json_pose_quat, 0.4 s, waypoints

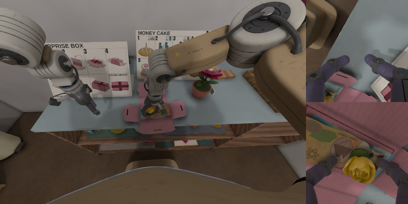R 398 -13 864, 11 9 -99, -46 89 3, 63, tips 0 -40 146, 0 39 147. L 369 240 953, 11 0 -99, 82 57 9, 24, tips 0 21 146, 0 -20 147. Base. Head -3 53. Camera 98 -3 1337, 60 -4 -80, -6 -100 0
{"right": {"position": [0.398, -0.013, 0.864], "rotation": [0.065, -0.237, 0.969, 0.029], "gripper": 0.063, "thumb": [0.000, -0.040, 0.146], "index": [0.000, 0.039, 0.147]}, "left": {"position": [0.369, 0.240, 0.953], "rotation": [0.047, 0.464, 0.884, 0.024], "gripper": 0.024, "thumb": [0.000, 0.021, 0.146], "index": [0.000, -0.020, 0.147]}, "base": [0.000, 0.000, 0.000], "head": [-0.058, 0.918]}

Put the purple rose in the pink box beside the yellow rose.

{"right": {"position": [0.397, -0.016, 0.912]}}
